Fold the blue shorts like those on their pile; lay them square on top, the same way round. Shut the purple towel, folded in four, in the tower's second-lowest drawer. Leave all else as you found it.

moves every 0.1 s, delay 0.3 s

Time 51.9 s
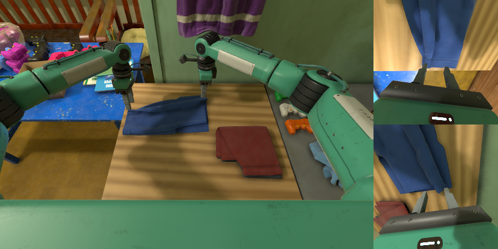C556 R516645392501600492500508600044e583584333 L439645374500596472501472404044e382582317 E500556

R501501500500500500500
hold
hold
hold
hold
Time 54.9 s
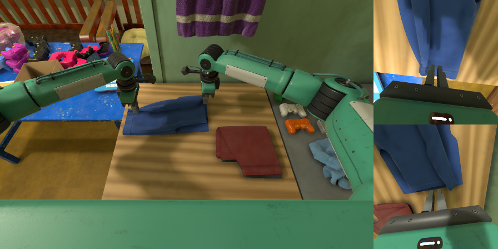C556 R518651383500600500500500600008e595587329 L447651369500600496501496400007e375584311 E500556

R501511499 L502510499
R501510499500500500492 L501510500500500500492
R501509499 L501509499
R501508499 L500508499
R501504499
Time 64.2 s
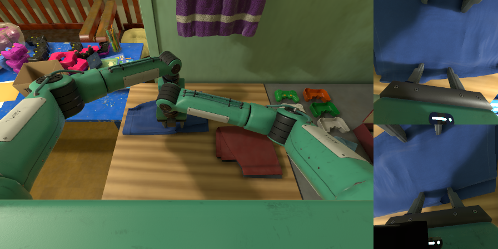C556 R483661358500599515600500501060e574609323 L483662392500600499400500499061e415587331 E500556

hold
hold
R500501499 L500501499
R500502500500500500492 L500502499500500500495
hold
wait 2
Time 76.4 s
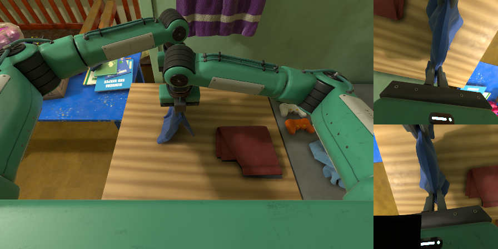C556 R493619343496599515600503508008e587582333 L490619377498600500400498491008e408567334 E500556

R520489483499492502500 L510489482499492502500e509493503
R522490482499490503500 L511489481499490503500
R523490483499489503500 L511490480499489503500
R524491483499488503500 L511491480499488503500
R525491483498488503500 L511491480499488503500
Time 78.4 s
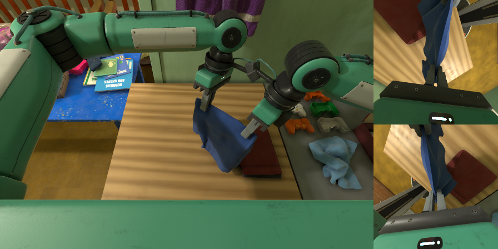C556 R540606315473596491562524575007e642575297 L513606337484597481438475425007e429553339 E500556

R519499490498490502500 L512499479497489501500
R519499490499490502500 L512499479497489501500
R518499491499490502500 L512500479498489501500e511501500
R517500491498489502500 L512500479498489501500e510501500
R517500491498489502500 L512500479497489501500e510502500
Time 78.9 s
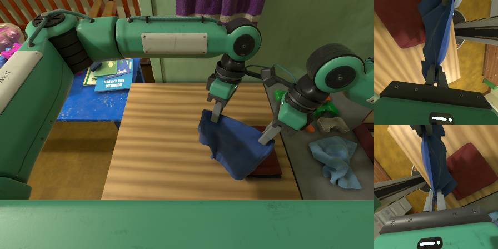C556 R551606310471594481543530585007e651572282 L521606325487596473457470415007e435555339 E500556

R517500491499490502500 L513500479497489501500
R517499491499490502500 L513500480498489501500
R517500492498490502500 L514500479498489500500
R516500492498490502500 L514500479498489500500
R516501493498490502500 L514500480497489500500
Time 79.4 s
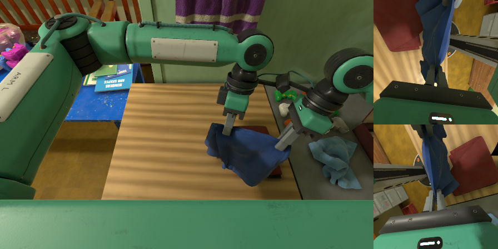C556 R560606306472592474527534590007e655569274 L527606316490594468473466410007e439555339 E500556

R515501492498490502500 L513501481497489500500e509511499
R515501492498490502500 L514501480498489500500e509512499
R514500493499491501500 L513501481498490500500e509509499
R508499496499494501500e502496495 L508500488499494500500e507505499
R502499498 L502499495
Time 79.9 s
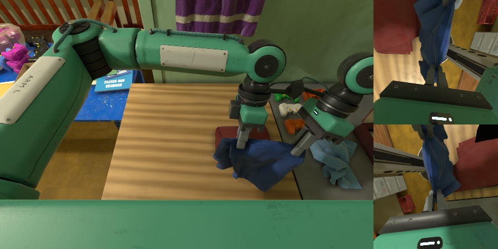C556 R569607303474590465508538592007e658567266 L535607306497593462492462408007e444558339 E500556

hold
hold
hold
hold
hold
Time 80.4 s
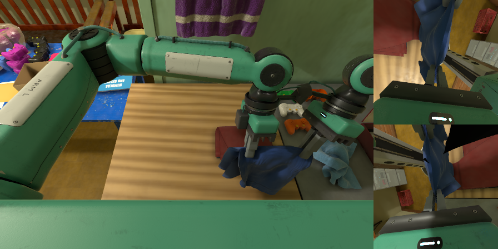C556 R573608301475589462499539592007e658565263 L539607301500592461500461408007e447561339 E500556

R498498499 L498499499
hold
hold
hold
L499499499500499500500
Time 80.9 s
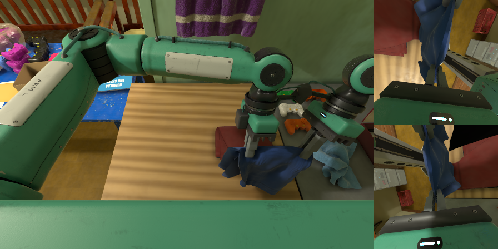C556 R573608301475589462499539592007e658565263 L539607301500592461500461408007e447561339 E500556

hold
hold
hold
hold
hold
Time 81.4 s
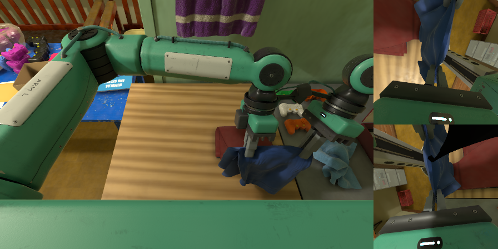C556 R573607301475589462499539592007e658565263 L539607301500592461501461408007e447561339 E500556

hold
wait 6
R500507494500499499500 L499507495499500500500
R501514491499499498500 L500515491
R501518491 L501519490499500500500
R501517494499499498500 L501517494499500500500
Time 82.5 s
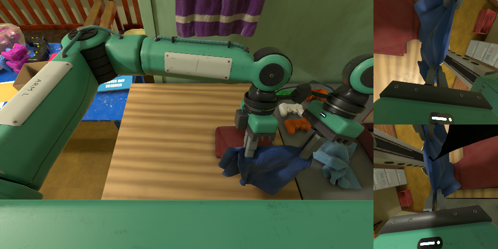C556 R573608301475589462499539592007e658565263 L539608301500592461501461408007e447561339 E500556

R500516498 L500517498
R500516501499500499500 L499516502499500500500
R500516505499500499500 L499516505
R500516507 L499516507499500500500
R500515509499499499500 L499515508499500500500
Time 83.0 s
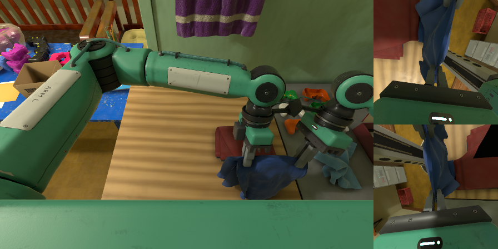C556 R574618299479589460499541591007e658567263 L539618299500591459501459409007e447568338 E500556

R500514510 L499514510
R500512511499500499500 L499513511499499500500
R500511511 L499512511e500505499
R500509512499500499500 L499510512499500500500e499502500
R500508513 L499508513498500500500
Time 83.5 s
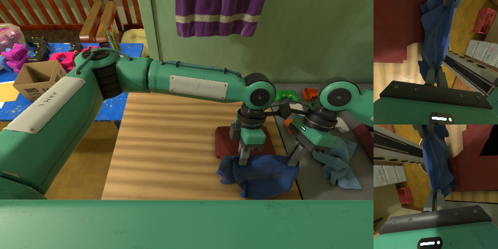C556 R574626303480588458499543590007e657571266 L540626303500590457500457410007e447572337 E500556

R500507515498500499500 L499507515498500500500
R499506516 L499506516498500500500
R499505518498499499500 L499506518498500500500
R500505519498499499500 L499506519498500500500
R500505519498499499500 L498505519498500500500
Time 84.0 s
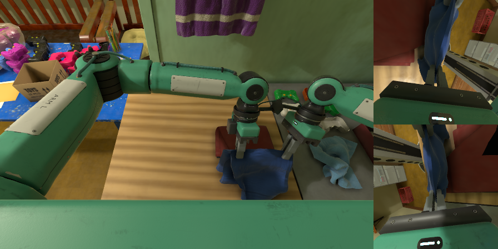C556 R574631311481587455500546589007e654577273 L540631311500589454501454411007e446575337 E500556

R500505519498500500500 L498505519498500500500
R500505520498500500500e490505518 L499505519498500500500
R500505520498500499500 L499505519498500500500
R500505519498499499500 L499506519498500500500
R499506516498499499500 L498506517498500500500
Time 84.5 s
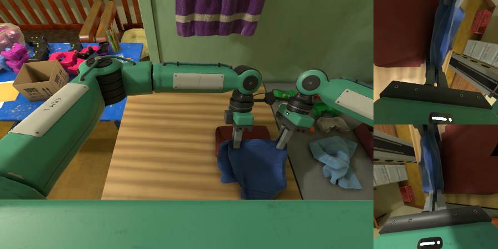C556 R574634322482585451499550587007e649581282 L540634322501587450500450413007e447577336 E500556

R500503509 L498503510
hold
R500498499
hold
hold
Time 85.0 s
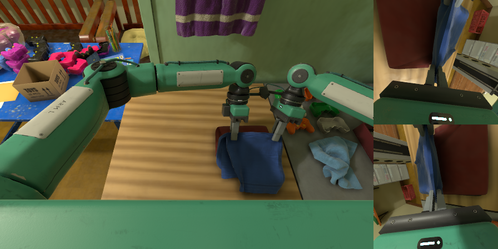C556 R574637329483584448499553585007e645583287 L540637329501585448500448415007e449579335 E500556

hold
R500500506499500500500 L498500506499499501500
R500501512 L498501512498499501500
R500502516498500499500 L499503516498500500500e509498499
R500503516 L499503516498500500500
R500503514498499499500 L498503515
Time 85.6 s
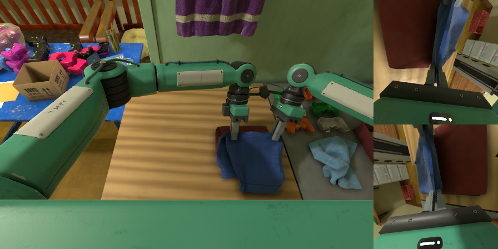C556 R574637331483583448499553585007e644584289 L540637331501585447501447415007e450579336 E500556

R500503512 L498504513499500500500
R499503512499500499500 L498504512499500500500
R500504511499500499500 L498504511498500500500
R500505510e492500511 L498505510
R500505510499500500500e492497512 L498505509499500500500
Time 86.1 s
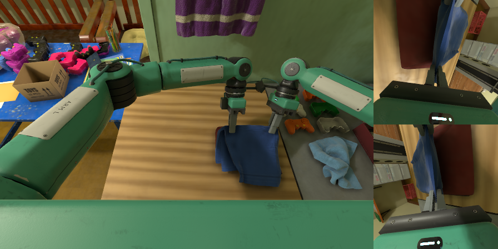C556 R574639338484582445499556583007e640586294 L540639338501583445501445417007e453579335 E500556

R500505510498500500500e492497512 L498505509499500501500
R500506509e492498512 L498506508
R500507508499500499500 L498507508499500500500
R500507507499500499500 L498508508499500500500
R500508506499499499500 L498508507499500500500
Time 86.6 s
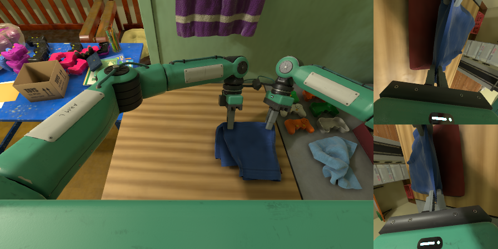C556 R574642344484580443499558581007e636586299 L540642344501581442501442419007e457581334 E500556

R500509506 L498509506499500501500
R500509506499500499500 L498509505499500501500
R500508505 L498509504499500500500
R500505502 L498506502
hold
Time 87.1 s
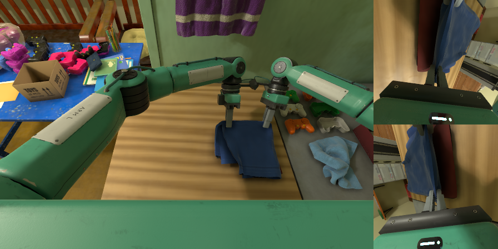C556 R574646348485579441499560580007e633587303 L540646348501580440501440420007e461583332 E500556

hold
hold
R501501500 L499501500
R502503501 L499502501
R502504501 L500503501
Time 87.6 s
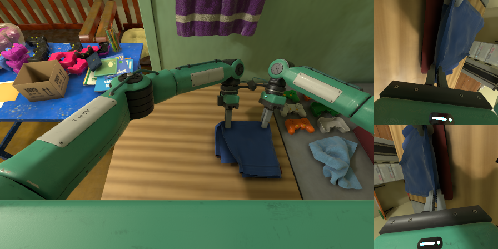C556 R574649350485579440499561580007e631588304 L540649349501579439501439421007e464585331 E500556

R501503501 L500504501
R501503501 L499504501
R501503501 L499503501
L499501501
hold
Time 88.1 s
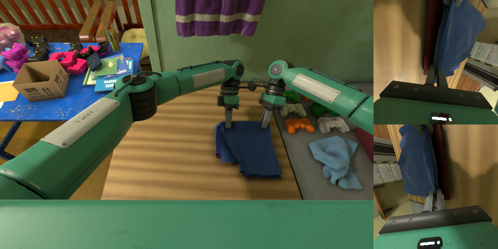C556 R574651351485579440500561580007e630589304 L541651350501579439501439421007e466585330 E500556

L498499499
R500499499
R500499499500500500504 L498499499500500500504
hold
R500499499500500500508 L499499498500501500508
L499498498
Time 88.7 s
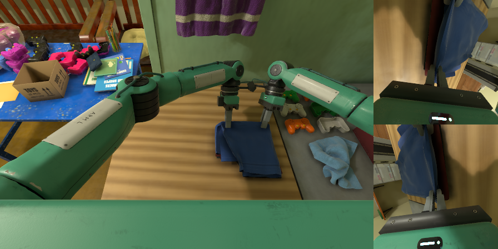C556 R575652351485579440499561580007e630589305 L541652351501579439501439421007e468586329 E500556

R499498499500500499505 L499498498500500500505
R499497498 L499497499
R499497499
R499496501 L499496500
R499495503500500500504 L499494502501500500504
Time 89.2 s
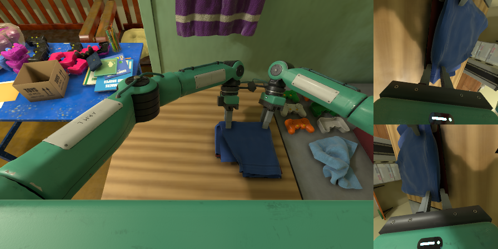C556 R575651351485578440500561579024e630589305 L541652351501579439500439421024e468586329 E500556

R499492506 L499491506
R499489508 L499490508500500500500
R499487510e495489510 L499488509
R499487510501500500505e495484512 L498487509500500500505
R499485509502499500500e496486510 L498485509502500500500
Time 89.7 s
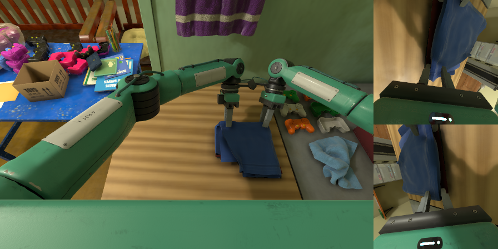C556 R575649353485578440500561579028e629588306 L541649353501580440501440420028e470584329 E500556

R499483508503500500503e498490506 L498482507503500500503
R500480508505500500500 L498479507505500500500
R501477508507500500504 L497477507507500500504
R501474508509500500500 L497475507509500500500e487481509
R501475507509500500500 L496475507509500500500e489480509
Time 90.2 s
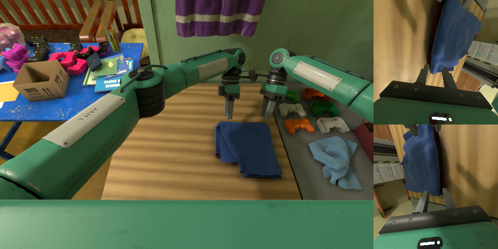C556 R575642359485580442500559581036e629582309 L540642358501581441501441419036e470578330 E500556

R500483504 L497483504
R500493501502500500500 L499493501
hold
L499499499
hold
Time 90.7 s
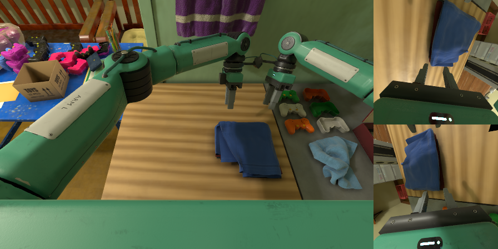C556 R576632362485587452499548588040e632577308 L540632362500588452501452412040e464571334 E500556

hold
L498499498
L498499498
hold
hold
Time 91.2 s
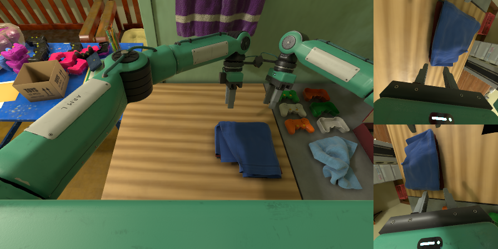C556 R576632362485587452499548588040e632577308 L540632362500587451501451413040e464571334 E500556

R497498500507500499500 L493498501508500500500
R495498502514499498503 L487498502514500500503
R494496502517499498500 L484496502517500500500
R493496502517500498500 L484496502517500500500
R494497503517500498500 L485496504517500500500e475483506
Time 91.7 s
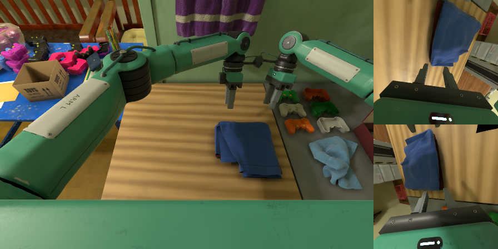C556 R575632363485588455499545589040e632577307 L539632362500589455501455411040e461570334 E500556

R495497504517500498500 L486496504517500500500
R495496504517500498500 L486495504517500500500
R495495504517500498503 L486495503517500499503
R494495504517500498500e507494492 L486495504517500499500
R494495505517500498500e507496491 L486494505517500500500
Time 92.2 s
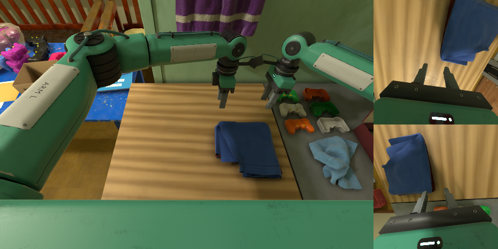C556 R573630365489599487500513599043e640575299 L531630365500599487501487401043e443561339 E500556

R494494505517500498500 L486494505517500501500
R495494505517500498503 L487494505517500500503
R494494505517501498500 L487494505517500500500
R494494505517501498500 L486494505518500500500
R494494505518500498500 L486494506518500500500
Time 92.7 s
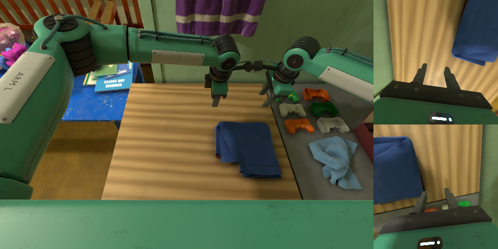C556 R571629368492599515499485599046e643574295 L524629367500599515501515401046e435555339 E500556

R494494505518500499500 L487494506517500500500
R494494506518501499500 L487493506517499501500e496489499
R494493506517501499504 L487493506518499501504e497490499
R494492506518501498500 L487492506518500500500e497493499
R494491507518501498504 L486491507518500500500
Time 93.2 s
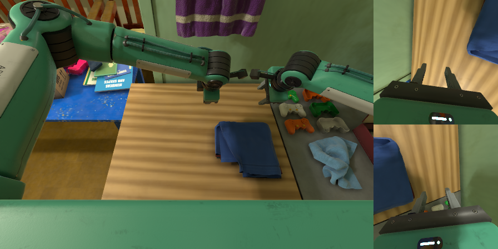C556 R568626371494589545499455589049e646575290 L518626371500589545500545411049e429549339 E500556

R493490508518501499500 L486489508519500500500
R493489508519500499500 L487489508519500500503
R493489508519501499500 L487489508518500500500
R493489509519501499503 L486489508518500501500
R493488510518501499500 L486488509519499500500e502499500
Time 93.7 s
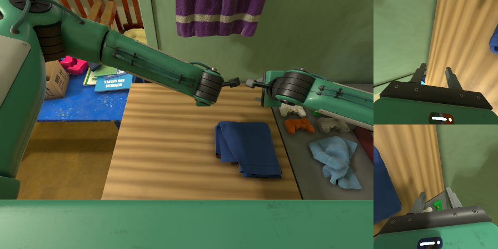C556 R565622375497570571500429570054e647579288 L511622375500570572501572430053e427545338 E500556

R494487509518501499500e496510502 L487488509519500500503
R494487509519501499500 L489487509518500500500
R494487509519501499500 L489487508518500500500
R494487509518500499500 L489487508518499500500
R495486509518500499503 L490487508518499500500
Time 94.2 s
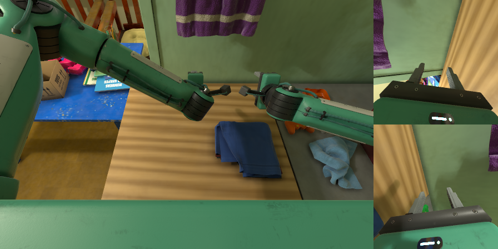C556 R562616380498543590500410543057e645585287 L505616380500542591500591458059e426544338 E500556

R494487508518500500500 L492487508518500500500
R495488508518501500500 L492488507518500500500e504511501
R495487508517501500500 L492488507517500501500e497516501
R495487507517500499500 L493488507517500501500e494521501
R495487506518500499500 L493488507517500500500e493524501
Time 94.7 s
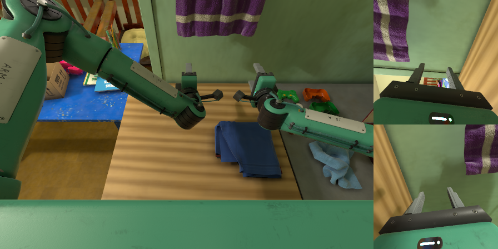C556 R559610385499512599500401512060e642592288 L500610385499511599501599489059e427546338 E500556

R494489506518500500500e493510504 L493490506518500500500e494525500
R495489506517500500500e489514508 L493490506517500500500e494524499
R495487507517500500500 L494487506517500500500e495520499
R496488506516500500500e488512508 L495487506516500500500e495521498
R497485507515500500500 L496486507516500500500e496518498
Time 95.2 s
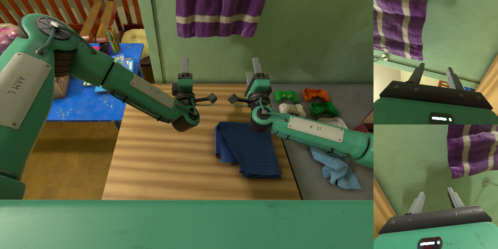C556 R556604390499477597501403477060e636600290 L497604389500477597500597523059e424559338 E500556

R498485508514500499500 L496486508514500500500e494518497
R497487508512500499500 L497488508512500500500e494518497
R498490506508500500500 L497490506508500500500
hold
hold
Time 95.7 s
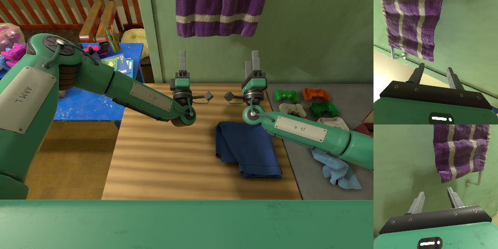C556 R555598393499454589501411454060e632604293 L495598393500454589500589546059e422566338 E500556

R500498498
hold
hold
hold
L500499500
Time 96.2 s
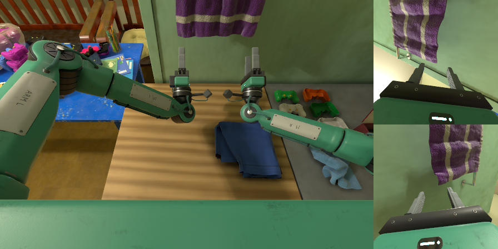C556 R555596395499448585501415448060e630604295 L495596394500448585500585552059e421569337 E500556

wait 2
R499499500
hold
E500492
E500468
E500437
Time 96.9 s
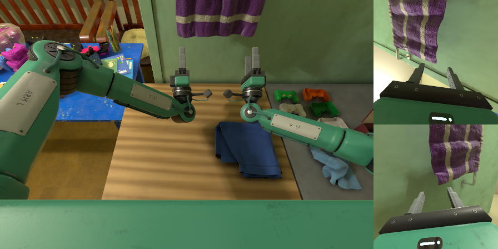C556 R555596395499448585501415448060e630604295 L495596395500448585500585552059e422569337 E500556

E500411
E500404
E500421
E500451
hold
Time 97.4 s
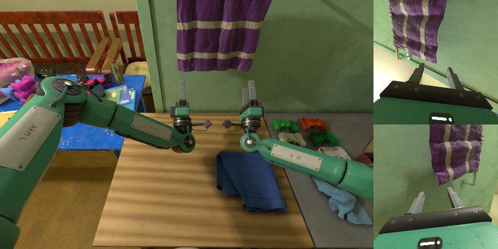C542 R555600392499448585501415448060e630608292 L495600392500448585500585552059e422573334 E500541

hold
hold
hold
hold
hold
